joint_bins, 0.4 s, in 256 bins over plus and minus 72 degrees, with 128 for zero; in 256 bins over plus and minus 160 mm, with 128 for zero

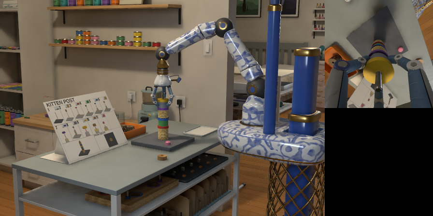R joints 7 28 30 95 -16 61 -89, 515 126 212, -1 -1 -100, -46 89 0, 43, tips 0 -30 146, 26 15 146, -25 14 146. Torso joints 510. Base. Camera -749 1999 620, 55 -81 -19, -83 -56 0

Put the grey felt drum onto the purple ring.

128 128 128 128 129 128 130 73 128 120 130 137 133 131 119 133 131 128 128 128 128
